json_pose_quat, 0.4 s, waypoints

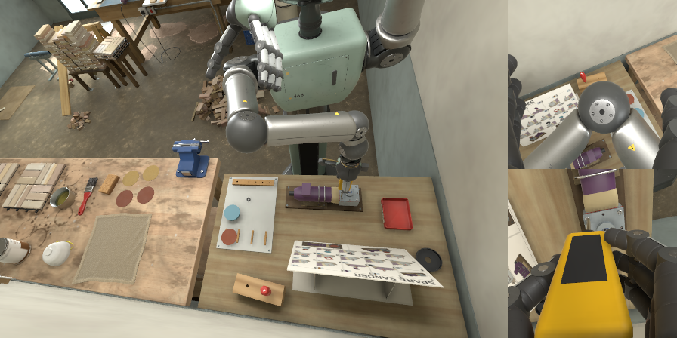R 382 67 225, -2 1 -100, -96 29 2, 35, tips 0 -31 144, 23 20 146, 0 22 146, -23 19 145. L 387 -186 775, 69 -39 -61, -58 -80 -15, 126, tips 0 76 145, 23 -74 147, 0 -74 147, -23 -74 147. Base. Camera 778 -113 1087, -50 -15 -85, 5 98 -21
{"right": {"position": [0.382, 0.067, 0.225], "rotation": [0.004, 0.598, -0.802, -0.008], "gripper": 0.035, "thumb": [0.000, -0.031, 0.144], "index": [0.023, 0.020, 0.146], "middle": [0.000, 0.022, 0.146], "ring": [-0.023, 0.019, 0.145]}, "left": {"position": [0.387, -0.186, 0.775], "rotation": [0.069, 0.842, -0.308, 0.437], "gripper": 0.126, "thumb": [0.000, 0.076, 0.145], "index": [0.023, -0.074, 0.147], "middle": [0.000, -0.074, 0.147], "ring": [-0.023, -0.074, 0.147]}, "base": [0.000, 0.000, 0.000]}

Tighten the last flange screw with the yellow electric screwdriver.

{"right": {"position": [0.386, 0.068, 0.227], "rotation": [0.000, 0.598, -0.802, -0.009], "gripper": 0.021, "thumb": [0.000, 0.004, 0.130], "index": [0.023, 0.003, 0.140], "middle": [0.000, 0.002, 0.139], "ring": [-0.023, -0.001, 0.137]}, "left": {"position": [0.388, -0.187, 0.774], "rotation": [0.069, 0.843, -0.308, 0.437]}}
